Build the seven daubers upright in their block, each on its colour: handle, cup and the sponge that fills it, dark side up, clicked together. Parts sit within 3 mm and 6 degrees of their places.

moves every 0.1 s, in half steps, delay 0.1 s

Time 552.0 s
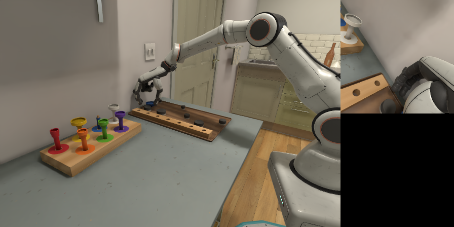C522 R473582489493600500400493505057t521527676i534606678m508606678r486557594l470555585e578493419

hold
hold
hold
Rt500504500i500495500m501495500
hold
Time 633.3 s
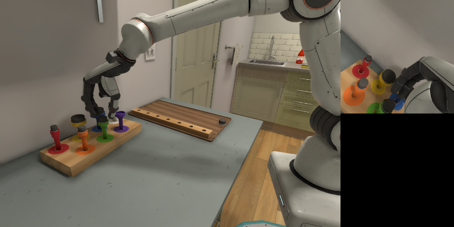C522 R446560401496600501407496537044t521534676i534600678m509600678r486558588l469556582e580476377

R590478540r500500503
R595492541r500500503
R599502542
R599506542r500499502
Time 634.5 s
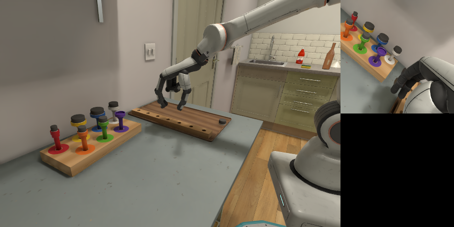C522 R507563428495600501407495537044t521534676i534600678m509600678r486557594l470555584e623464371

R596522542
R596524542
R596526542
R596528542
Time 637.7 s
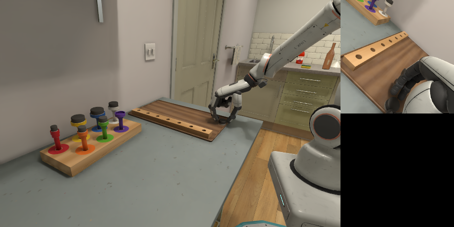C522 R565588453497600501407496537032t522541675i533595677m509595677r486558592l470556583e625464365

R500500500
hold
Rt500499501
Rt500504501i500495500m500494500
R500502500t500510500i500490500m500489500
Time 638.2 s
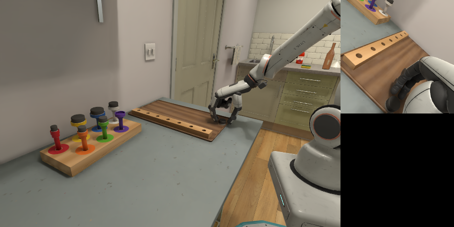C522 R565588453497600501407496537040t521536676i534597678m509597678r486557594l470556585e625464366

Rt500513500i500489500m500488500
Rt500502500i499500500m500499500
Rt500506498i499500499m500499498r500500498l501500498
Rt501512496i499497498m500497497r500500496l501500496
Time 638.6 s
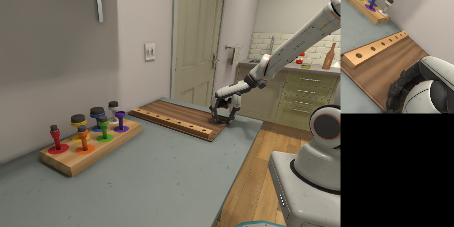C522 R565589453497600501407496537027t521542677i534591678m509590679r486557594l470556585e625464366

Rt501514496i499493498m500494497r500500496
Rr500500496l501501496
R494492498m500493498r500500496l501501496
R486478495r500500496
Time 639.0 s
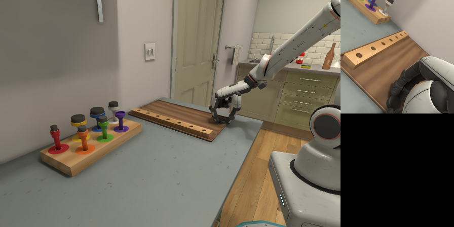C522 R565589453497600501407496537024t522544676i533591678m509590677r486557589l470556580e625464366

R466464489r500501496l500501497
R439456480r500501496l500501497
R417454473
R404456471r499501496l500501497
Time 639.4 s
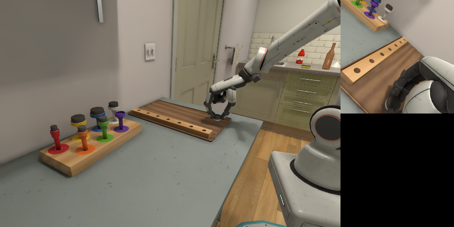C522 R555581450497600501407497537024t522544676i533590677m509589678r487557584l470558575e627465362

R401460468
R401464468
R398466469r500502499l500501499
R398470469
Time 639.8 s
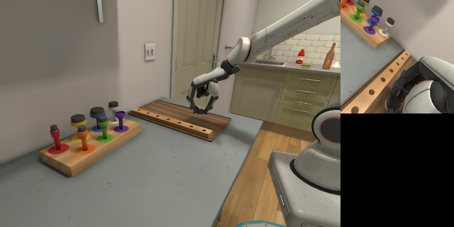C522 R534573443498600502407497537024t522544676i533590677m509589678r486558581l469558573e629465364

R398472469
R396472467r499502499
R397476466
R397478466
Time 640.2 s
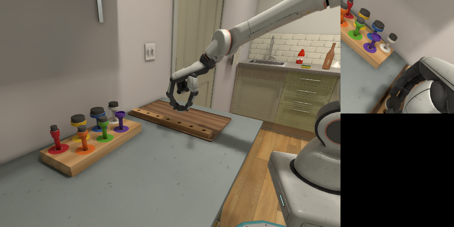C522 R512567436498600502407497537024t522544676i533590677m509589678r486560580l469559573e624464370

R396478467
R396480467
R396482467
R398486469
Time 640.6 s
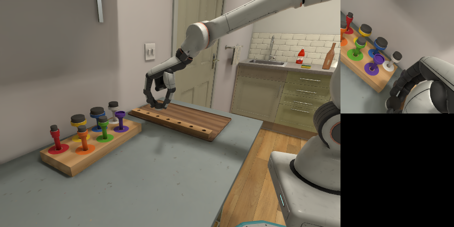C522 R489562428498600502407497537024t522544676i533590677m509589678r485561580l469559572e612465376

R396486467
R398490469
R408494471
R422498477
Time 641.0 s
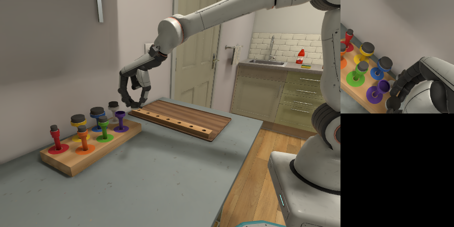C522 R466559421498600502407497537024t522544676i533590677m509589678r485561580l469559572e597469380

R444502484
R465508490
R485508496499500502500
R496504499
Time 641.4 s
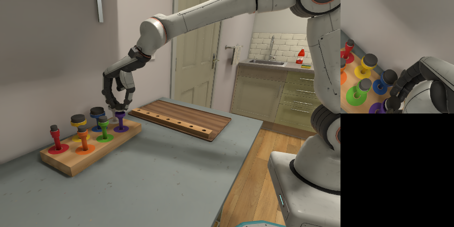C522 R455560417497600502407497537024t522544676i533591678m509589678r485561580l469559572e586473381

hold
hold
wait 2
Rt499513497
R505496504
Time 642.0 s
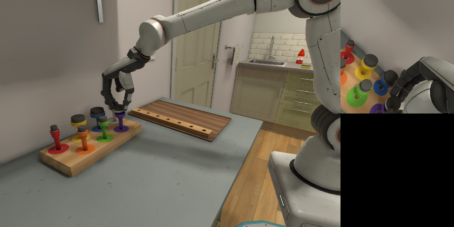C522 R454561417497600501407497537024t522544676i533591678m509589678r485561580l469559572e586473381

hold
hold
hold
R503504502t501516495i500492498m499492497
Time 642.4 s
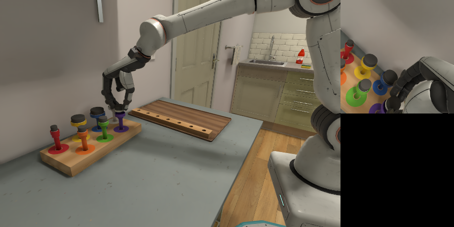C522 R455561418497600501407497537024t521544676i533590678m509589678r485561580l469559572e586473381

R504508505t502526491i499487496m499487495
R504514505t503528490i498486496m499486494
R503518502t503529490i498485496m499485494
R503528500
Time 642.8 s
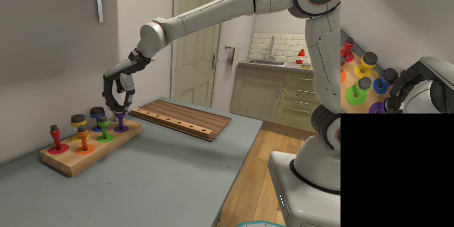C522 R455563418497600501407497537023t521545676i534590678m508589678r485561580l469559572e585473382

R503534500m500485494
R503544500
R504556498
R507558498
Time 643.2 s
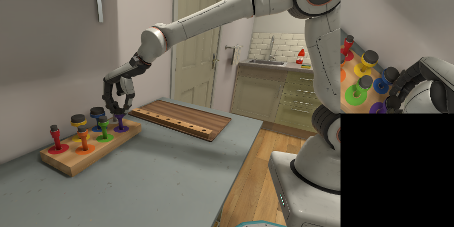C522 R454566419495600502407494537022t521545676i535590678m509588677r485561580l469559572e585474382

R507554498
R507538498
R507520498
R506502499
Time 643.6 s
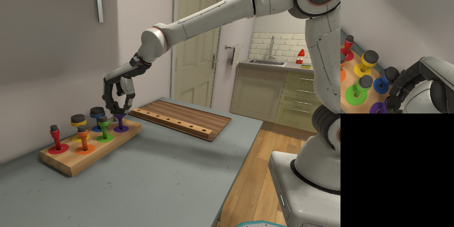C522 R454565418495600502407495537022t521545676i535590678m509589677r485561580l469559572e585474382

R504488498
R503486500
R503488500
hold
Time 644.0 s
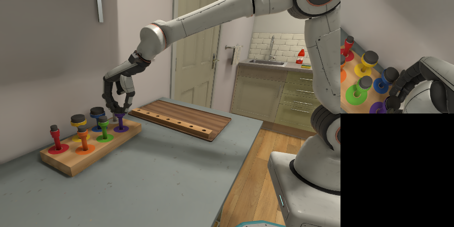C522 R455564418497600501407496537023t521545676i535589678m509589677r485561580l469559572e585474382

hold
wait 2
R503502500t502515496i498493498m500493498
R503506500t500501500i500499500m500499500
R503506500t500499500i500501500m500501500
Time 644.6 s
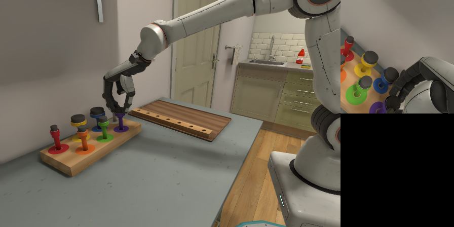C522 R455564418497600501407496537024t521544676i534590678m509588677r485561580l469559572e585473382

R500502500t500499500i500502500m500502500
Rt500499500i500502500m500502500
R499498502t500498500i500503500m500503500
Rt500491500i500509500m500510500r500499502l501498503
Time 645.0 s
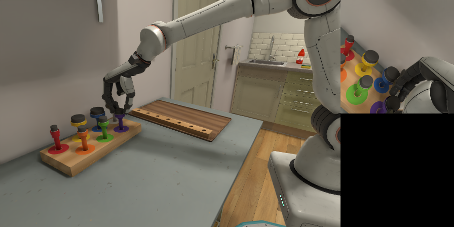C522 R455565418497600501407497537028t521542677i535592678m509591677r485561580l469559572e585474382

R499498502t500487500i499512500m500513500r500497509l500498504
R499500502r500499507l501497508
R499496502r500499504l500499505
R504480501r500500503
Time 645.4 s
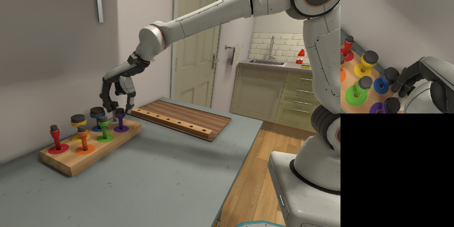C522 R454565419497600501407497537053t521529677i534604678m509604678r486559587l469556579e584474382

R514462501r500500503l501500502
R536442500r500500503l501500502
R557430499r500500503l501500502
R578432497r500500503l500500502
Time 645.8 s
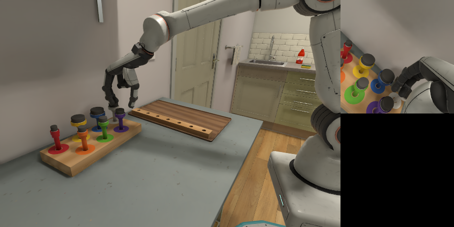C522 R459556419497600501407496537055t521528677i534604678m509604678r486558590l469556582e589472381

R588442498l500500502
R584460497r500499502
R570476498l501499501
R550492498l501499501
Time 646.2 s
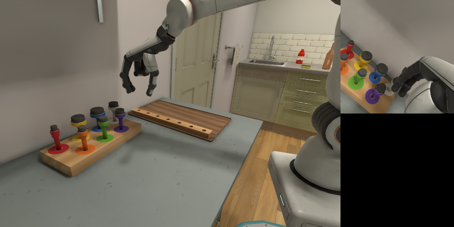C522 R476545418496600502407495537055t521528677i534604678m509604678r486558593l469556584e606466377

R531500499
R516504499
hold
R503500500
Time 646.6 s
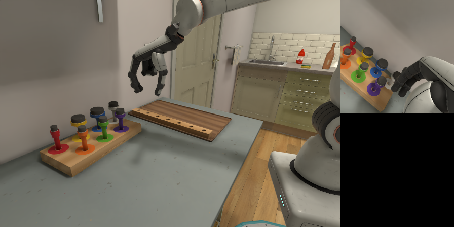C522 R482545418496600501407496537055t521528677i534604678m509604678r486557594l470555585e612465375

hold
hold
hold
hold
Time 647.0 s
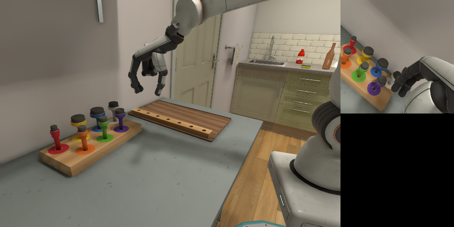C522 R482545418497600501407497537055t521528677i534604678m509604678r486557594l470555585e612465375

hold
hold
hold
hold
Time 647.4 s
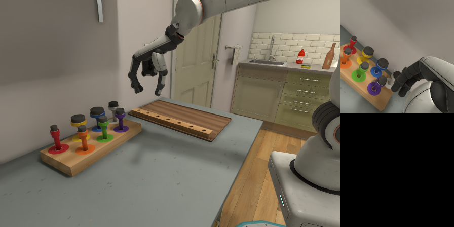C522 R482545418497600501407497537055t521528677i534604678m509604678r486557594l470555585e612465375

done
